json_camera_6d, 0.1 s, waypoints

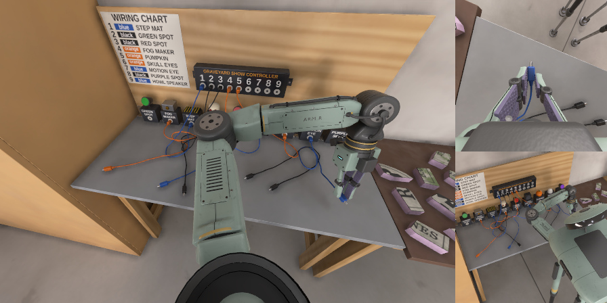R 336 115 514, 5 86 50, -98 13 -13, 13. Base. Head 11 46. Camera 545, 0 -70 -71
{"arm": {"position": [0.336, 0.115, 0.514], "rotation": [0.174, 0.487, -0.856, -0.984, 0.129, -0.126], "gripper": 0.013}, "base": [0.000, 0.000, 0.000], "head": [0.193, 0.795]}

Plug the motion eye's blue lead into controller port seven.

{"arm": {"position": [0.322, 0.089, 0.511], "rotation": [0.334, 0.454, -0.826, -0.938, 0.248, -0.243], "gripper": 0.000}, "base": [0.000, 0.001, 0.000], "head": [0.182, 0.801]}
